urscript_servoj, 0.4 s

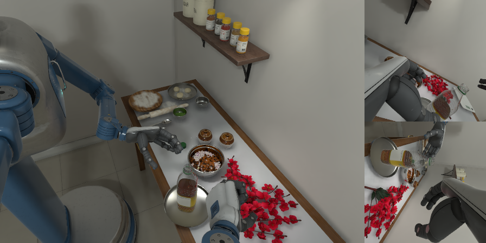R joints 75 101 -93 103 158 -40 -153, 616 -619 291, 82 2 -57, -2 100 0, 54, tips 21 29 177, 33 104 178, 9 104 177, -14 57 94, -30 55 85. L joints 34 14 -86 121 -28 -72 142, 495 -277 210, 29 -88 -37, -95 -31 1, 110, tips 21 -1 176, 30 -133 178, 6 -132 178, -18 -133 173, -39 -134 152. Torso joints 454. Camera 297 -862 958, 31 67 -67, 91 -41 0
servoj([1.3137, 1.7663, -1.6254, 1.7897, 2.7550, -0.7000, -2.6762]) # right
rq_move(154) # right
set_thumb([0.021, 0.029, 0.177]) # right
set_index([0.033, 0.104, 0.178]) # right
set_middle([0.009, 0.104, 0.177]) # right
set_ring([-0.014, 0.057, 0.094]) # right
set_little([-0.030, 0.055, 0.085]) # right
servoj([0.5989, 0.2414, -1.5043, 2.1162, -0.4915, -1.2568, 2.4868]) # left
rq_move(49) # left
set_thumb([0.021, -0.001, 0.176]) # left
set_index([0.030, -0.133, 0.178]) # left
set_middle([0.006, -0.132, 0.178]) # left
set_ring([-0.018, -0.133, 0.173]) # left
set_little([-0.039, -0.134, 0.152]) # left
set_torso([0.454])

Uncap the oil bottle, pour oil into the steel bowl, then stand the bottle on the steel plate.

servoj([1.3132, 1.7663, -1.6250, 1.7898, 2.7542, -0.6995, -2.6749]) # right
rq_move(153) # right
set_index([0.034, 0.105, 0.178]) # right
set_little([-0.030, 0.055, 0.084]) # right
servoj([0.6073, 0.2521, -1.4975, 2.1643, -0.4526, -1.3197, 2.4354]) # left
set_index([0.030, -0.132, 0.178]) # left
set_little([-0.040, -0.135, 0.152]) # left
